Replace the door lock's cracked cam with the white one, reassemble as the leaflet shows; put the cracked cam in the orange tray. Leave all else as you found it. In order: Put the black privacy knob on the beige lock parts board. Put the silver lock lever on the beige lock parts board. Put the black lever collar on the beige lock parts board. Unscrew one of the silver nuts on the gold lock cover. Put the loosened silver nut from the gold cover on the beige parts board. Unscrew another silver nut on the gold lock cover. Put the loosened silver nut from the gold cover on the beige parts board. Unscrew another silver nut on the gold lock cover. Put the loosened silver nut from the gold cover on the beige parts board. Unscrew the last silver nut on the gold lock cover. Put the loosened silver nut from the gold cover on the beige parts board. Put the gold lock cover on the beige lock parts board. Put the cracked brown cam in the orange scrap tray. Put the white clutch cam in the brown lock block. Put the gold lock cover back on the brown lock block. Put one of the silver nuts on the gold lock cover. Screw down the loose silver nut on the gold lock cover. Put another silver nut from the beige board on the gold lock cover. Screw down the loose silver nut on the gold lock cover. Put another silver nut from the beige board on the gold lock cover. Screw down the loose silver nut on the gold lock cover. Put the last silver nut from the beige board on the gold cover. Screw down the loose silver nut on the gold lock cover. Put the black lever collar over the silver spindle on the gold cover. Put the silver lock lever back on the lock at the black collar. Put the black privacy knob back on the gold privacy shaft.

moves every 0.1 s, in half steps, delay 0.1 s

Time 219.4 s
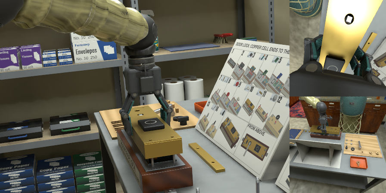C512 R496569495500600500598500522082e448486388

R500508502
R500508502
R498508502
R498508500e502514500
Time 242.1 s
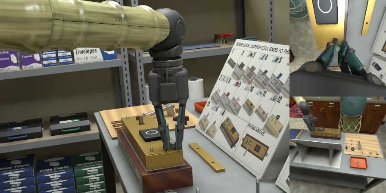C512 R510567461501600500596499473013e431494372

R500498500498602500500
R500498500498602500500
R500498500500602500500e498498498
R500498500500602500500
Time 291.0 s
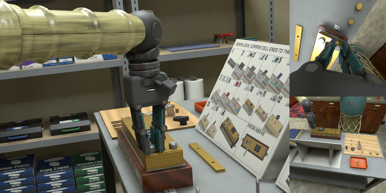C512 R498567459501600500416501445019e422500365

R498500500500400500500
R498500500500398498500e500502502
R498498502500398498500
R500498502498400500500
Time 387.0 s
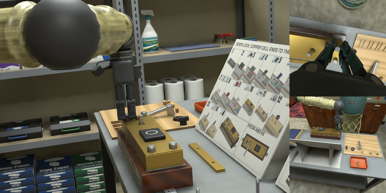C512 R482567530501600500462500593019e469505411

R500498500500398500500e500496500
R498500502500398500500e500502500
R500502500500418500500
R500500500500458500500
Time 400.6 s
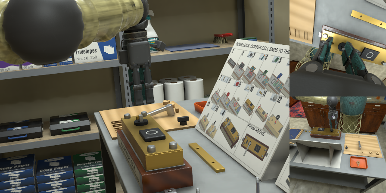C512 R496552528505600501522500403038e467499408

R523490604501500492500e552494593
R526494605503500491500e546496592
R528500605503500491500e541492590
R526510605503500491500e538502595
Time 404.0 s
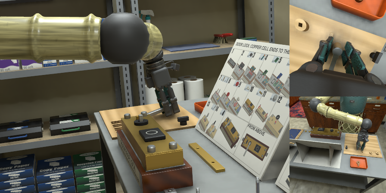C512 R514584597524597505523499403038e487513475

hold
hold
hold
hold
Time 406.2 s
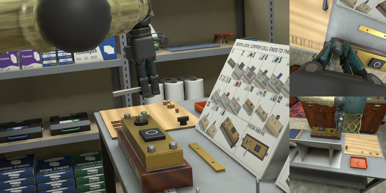C512 R496552529506600502522500402024e470498413

R473510401495500509500e448508417
R478520414497500507500e452512429
R487522443499500506500e466512455
R494520475499500504500e484508478
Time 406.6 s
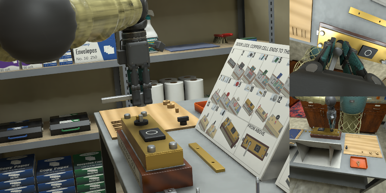C512 R492555514502600501522500402024e460500398

R495518495
R500502500
hold
hold
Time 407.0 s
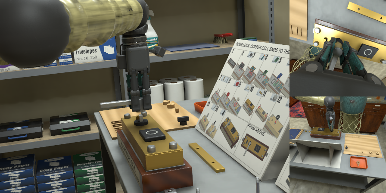C512 R492558513501600500522500402024e459501397

hold
R500504500
R498508498500498500500
R498510498
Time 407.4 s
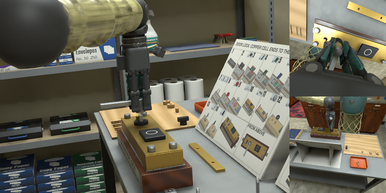C512 R492559513501600500523500403024e459502397

R498508500
R500508502
R500510502
R498510500
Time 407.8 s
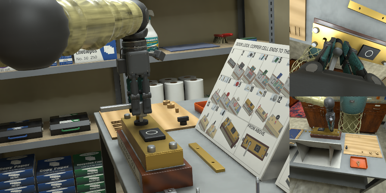C512 R492561513501600500523500403024e459502397

R498508500
R500508500
R500508500
R500508502
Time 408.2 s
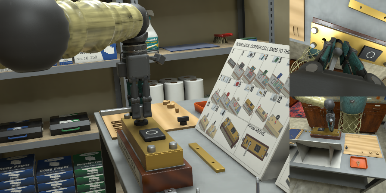C512 R492563513501600500523500403024e459503397

R500508502
R500510500
R500510500
hold
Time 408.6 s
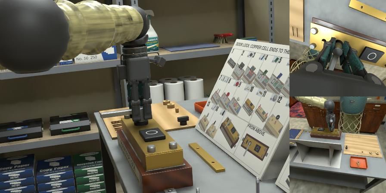C512 R492564513501600500523500403024e459503397

R500510498
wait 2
R500506498e500510500
R500502498500500500515
hold
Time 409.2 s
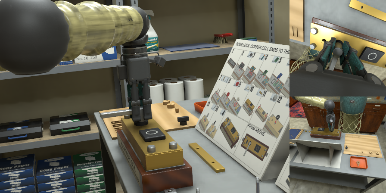C512 R492564513501600501523500403027e459504397

hold
hold
R500496502
R500486502
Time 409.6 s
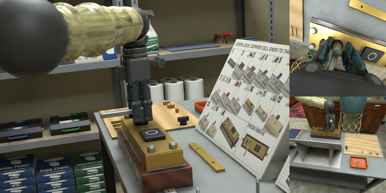C512 R492564513501600500523500403039e459504397

R500472502
R498448502
R501428504e503470506
R509426517e513472518
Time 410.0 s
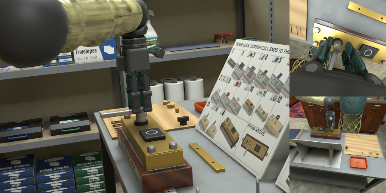C512 R492554513501600501523500403039e459499397

R518442536498500500486e526476536
R534464561e540482560
R546482580e552492579
R552498591e553494589
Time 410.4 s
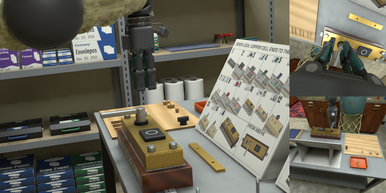C512 R499545525501600500523500403025e467496409

R550518593e549502589
R550534591e545516590
R553538589e541516587
R549550585e534524584
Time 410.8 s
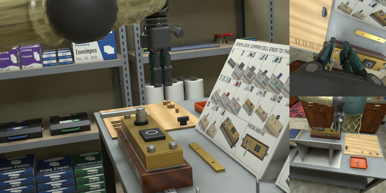C512 R512551546500600499523499403025e477497429

R544560582e530528580
R541570576e525536577
R540570568502502498500e520534570
R529582554e513544555
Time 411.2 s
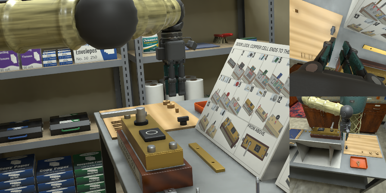C512 R520564561500600499522499403025e483504446

R522574537e509540539
R511558520e503528520
R503538508e499520506
R500518502
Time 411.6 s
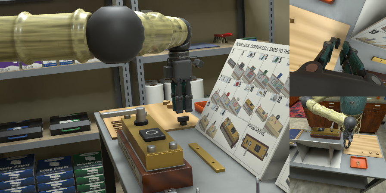C512 R523576566501600500522499402025e485510452

hold
hold
hold
hold
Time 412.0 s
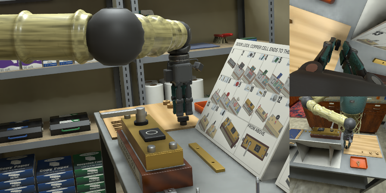C512 R523577566501600500522500403025e485511452

hold
R500508500500502500500
R500520500
R500526500500502500500
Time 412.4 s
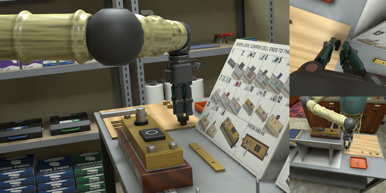C512 R523579566501600500521500402025e484511452

R500522500
R500512500
hold
R500500500
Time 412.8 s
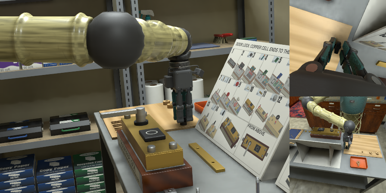C512 R523582566501600500521500402025e484512453

R498500500500500500476
hold
hold
hold
hold
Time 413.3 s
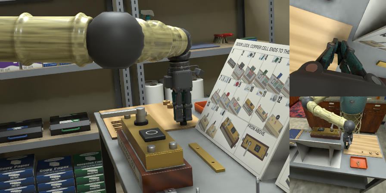C512 R523583566501600500521500402012e484512452

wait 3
R500486500e499502496
R497470496e499494492
R487446484e496476478
R477426471e494462464
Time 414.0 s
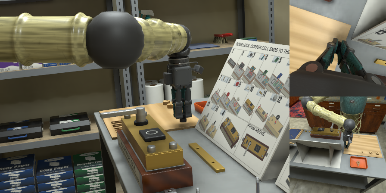C512 R521574564501600500521500402012e484510450

R462420456e489460447
R452424443e485460436
R448428434
R441440427e473474421
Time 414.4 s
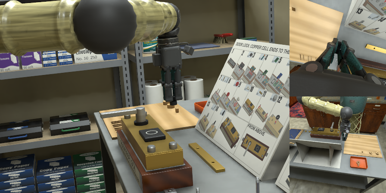C512 R512560553502600500521500402012e480501436

R437446423e468478418
R432460418498498502500e464484415
R433472416e459486413
R434494418e458498416
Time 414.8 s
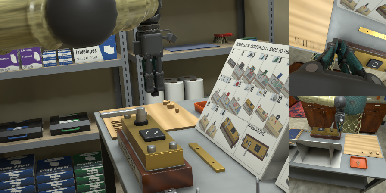C512 R496551533502600500521500402012e472498418

R446518432e462510431
R462538452e472518452
R475546474
R490532491
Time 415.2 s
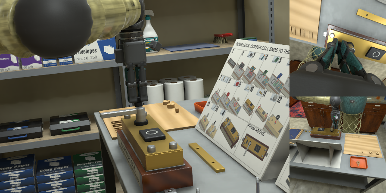C512 R489558524501600500522500402012e466500406

R496518499
R498506500
hold
hold
hold
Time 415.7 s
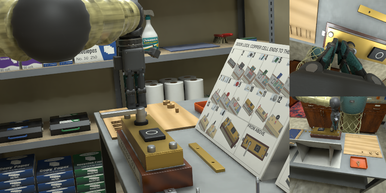C512 R489559524501600500522500402012e466501406

R500502502
R500506502
R500510502
R500510502
R500508500
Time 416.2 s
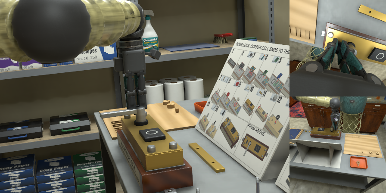C512 R489561524501600500522500402012e466502406

R498508500
R498510500
R500510502
R500508502
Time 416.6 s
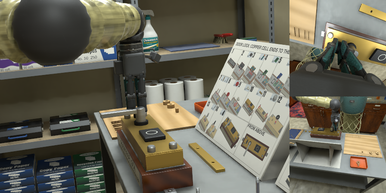C512 R489563524501600500522500402012e466503406

R500508500
R500510500
R500512500
hold
